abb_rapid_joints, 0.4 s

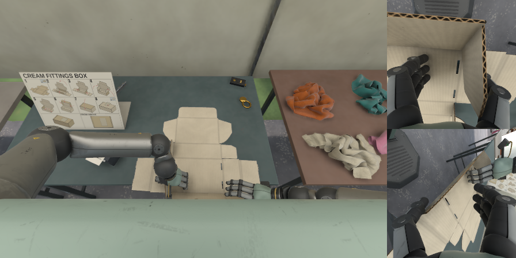R joints 22 73 -95 112 -2 13 33, 234 -170 872, 13 80 -59, 31 53 79, 90, tips 0 -57 145, 23 51 146, 0 51 146, -23 55 147. L joints 48 29 -99 106 -69 -43 70, 297 92 820, 0 -1 -100, 3 100 -1, 89, tips 0 55 145, 23 -53 147, 0 -52 147, -23 -53 147. Torso joints 904. Base. Head 0 60. Camera 118 0 1613, 50 0 -87, 0 -100 0
T_ROB_R: MoveAbsJ [22.4,72.7,-94.5,112.1,-2.4,13.4,33.0], vmax, fine, tool0;
T_ROB_R: g_MoveTo 90.2;
T_ROB_R: Set_thumb [0.0,-56.9,145.0];
T_ROB_R: Set_index [23.0,51.4,146.3];
T_ROB_R: Set_middle [0.0,50.9,146.4];
T_ROB_R: Set_ring [-23.0,54.9,146.8];
T_ROB_L: MoveAbsJ [48.3,28.7,-98.7,105.8,-69.0,-42.8,69.5], vmax, fine, tool0;
T_ROB_L: g_MoveTo 89.4;
T_ROB_L: Set_thumb [0.0,54.7,144.9];
T_ROB_L: Set_index [23.0,-52.5,146.6];
T_ROB_L: Set_middle [0.0,-52.4,146.7];
T_ROB_L: Set_ring [-23.0,-52.6,146.7];
Set_torso [903.6];
Set_base [0.0,0.0,0.0];
Set_head [0.1,60.0];

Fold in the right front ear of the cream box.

T_ROB_R: MoveAbsJ [27.1,70.3,-90.8,109.7,-8.5,13.7,37.5], vmax, fine, tool0;
T_ROB_R: g_MoveTo 83.6;
T_ROB_R: Set_thumb [0.0,-57.4,145.0];
T_ROB_R: Set_index [23.0,43.5,146.3];
T_ROB_R: Set_middle [0.0,43.7,146.4];
T_ROB_R: Set_ring [-23.0,48.7,146.8];
T_ROB_L: MoveAbsJ [47.8,27.4,-99.2,104.1,-69.3,-43.5,70.1], vmax, fine, tool0;
T_ROB_L: g_MoveTo 96.0;
T_ROB_L: Set_thumb [0.0,55.6,144.9];
T_ROB_L: Set_index [23.0,-57.1,146.7];
T_ROB_L: Set_middle [0.0,-58.4,146.7];
T_ROB_L: Set_ring [-23.0,-56.2,146.7];
Set_torso [902.6];
Set_base [0.1,0.0,0.0];
